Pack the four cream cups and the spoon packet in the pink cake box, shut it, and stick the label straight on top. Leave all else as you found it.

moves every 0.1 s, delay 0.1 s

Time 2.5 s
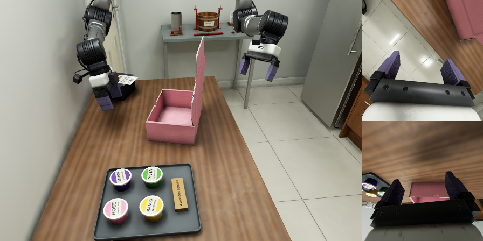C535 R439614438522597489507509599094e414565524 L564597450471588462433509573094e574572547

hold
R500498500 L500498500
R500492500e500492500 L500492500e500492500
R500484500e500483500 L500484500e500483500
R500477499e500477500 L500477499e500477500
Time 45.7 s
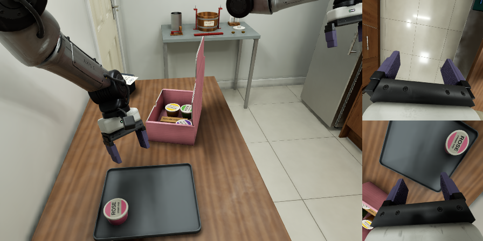C535 R466614369525591468423499436075e442508336 L636569450518589459402515491094e559545510

R484509448499511499500
R485508452499510499500
R488506459499508499500
R492503475500505500500
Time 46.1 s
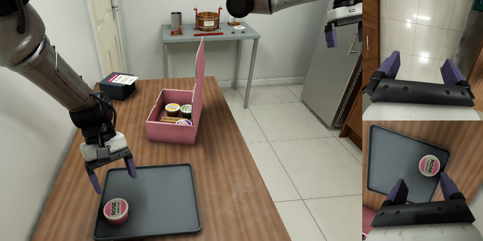C535 R459618348522591464414500448075e443503330 L636569450518589459402515491094e559545510

R497501491
hold
hold
hold
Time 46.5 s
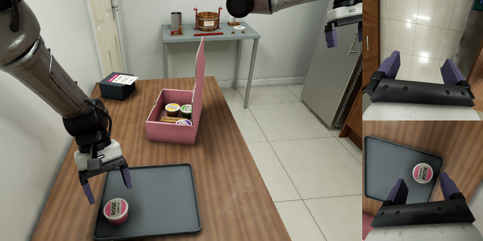C535 R458618344521591463413500451075e443501329 L636569450518589459402515491094e559545510

R502514497503500502500
R505528494505500503500
R507533492506500503500e513520506
R505530493506500503500
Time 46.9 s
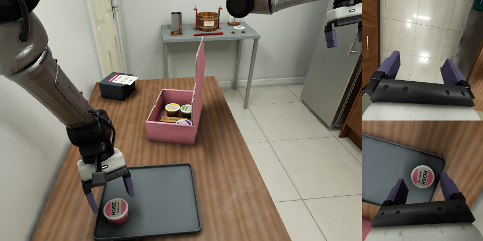C535 R459626342518593467413500451075e444504330 L636569450518589459402515491094e559545510

R502518495
hold
R499500501500500501500
R500500500500500501481
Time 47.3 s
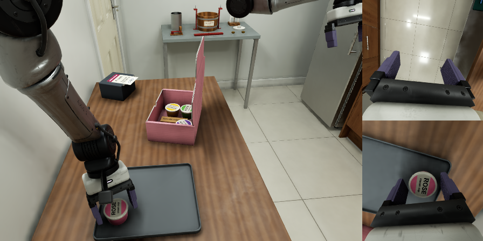C535 R460632341516594471413500451075e448510332 L636569450518589459402515491094e559545510

hold
hold
hold
hold
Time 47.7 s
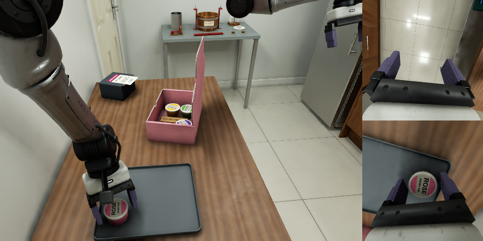C535 R460632341516595472413500451070e448510332 L636569450518589459402515491094e559545510

hold
hold
hold
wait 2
R500480500500498500500
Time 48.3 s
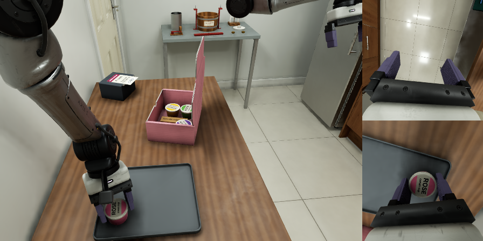C535 R460632341516595472413500451057e448510332 L636569450518589459402515491094e559545510

R500460501500496500500
R501448503500494500500
R504448512500492499500
R509456528500489499500
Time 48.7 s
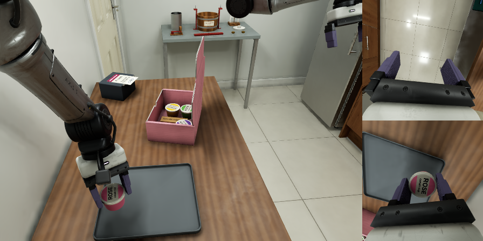C535 R460616342517595473416500445057e446499325 L636569450518589459402515491094e559545509

R512467541500486500500e501491494
R516482551500485500500
R518493555500486500500
R517499558500486500500
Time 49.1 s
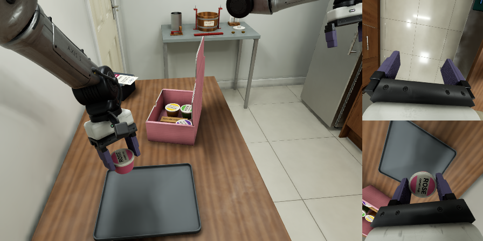C535 R466604359522595476428500430057e446494321 L636569450518589459402515491094e559546510

R517500557500486500500
R516500556500485499500e500529523
R517500556501485499500
R517500557501486500500
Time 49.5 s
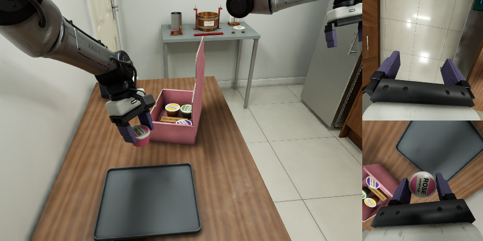C535 R473604383527594481444500417057e444505331 L636569450518589459402515491094e559546510

R517500556500486500500
R516500557500486500500e505530531
R516500556500486500500e508530532
R516501556500486500500e510529534
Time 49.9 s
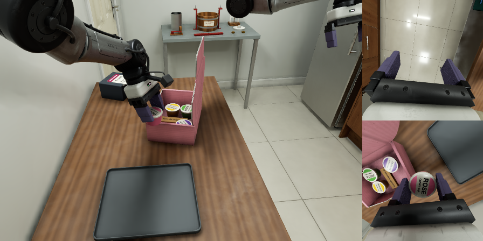C535 R480604406530594487462500407057e445517343 L636569450518589459402515491094e559545510

R516503554500486500500
R513511544501489500500
R509517531501492500500
R504514515
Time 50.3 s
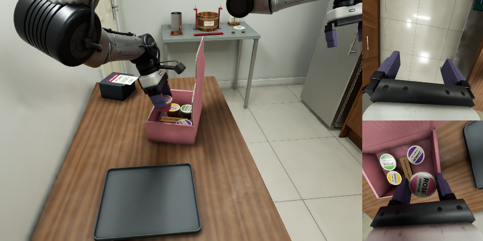C535 R486607426532594493479500402057e450528357 L636569450518589459402515491094e559545509

hold
R500500500500500500500
hold
R500502500
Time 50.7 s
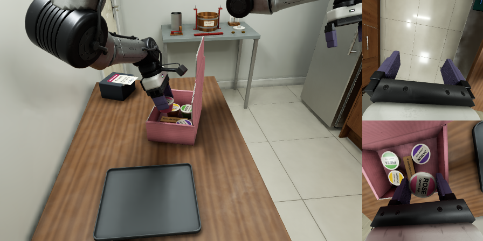C535 R487610429532594494482500402057e451531361 L636569450518589459402515491094e559545510

R500517499
R500533499e511510509
R501542500
R501542500500500501500
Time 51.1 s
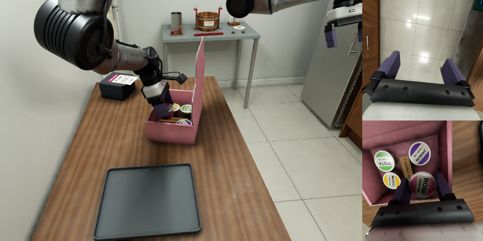C535 R487619429533594494481500402057e453533362 L636569450518589459402515491094e559545510

R500534499
R500524499500500501509
R500512500
hold
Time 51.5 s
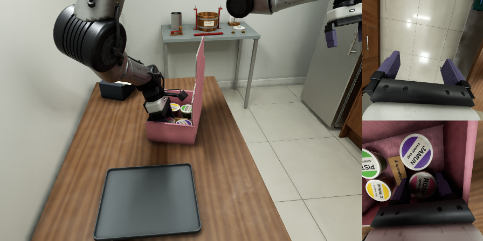C535 R487632428532595494481500402057e457537369 L636569450518589459402515491094e559546510

hold
hold
hold
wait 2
R500493500 L489502504499511495460
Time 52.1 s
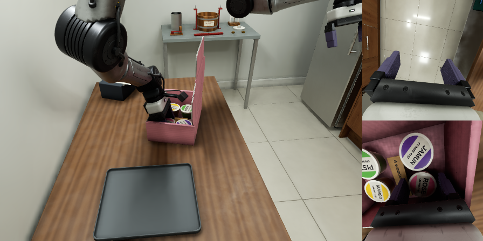C535 R487632429532595494481500402066e458537369 L636569450518589459402515491094e559546510

R500486500 L478504509497523490460
R498481501e497495490 L470506514497530488460
R499478501 L469505514497531487500
R501475499 L469505513496532487460
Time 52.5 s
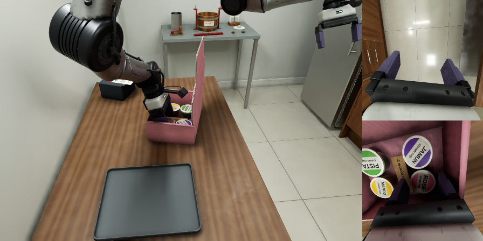C535 R487627429531595494481500402066e456536367 L629570454516586452405526516090e554544520

R500473500 L467506513496533487460
R500473500500499500500 L468506514496532486460
R501473500500498499466 L468506513496532486500
R500473499500497499500e496494488 L468506513496532487500
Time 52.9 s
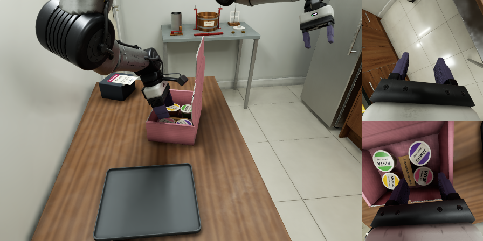C535 R487616429531595494482500402066e453533362 L616573459507581442429545554054e549538538

R500472499500495500500e498494487 L468505514497533487500
R501473498499493500500e499493486 L468506515497533487500
R500473498500491500500e499492486 L468506515496532486500
R499473497500489500500e500492484 L468506515496532486500
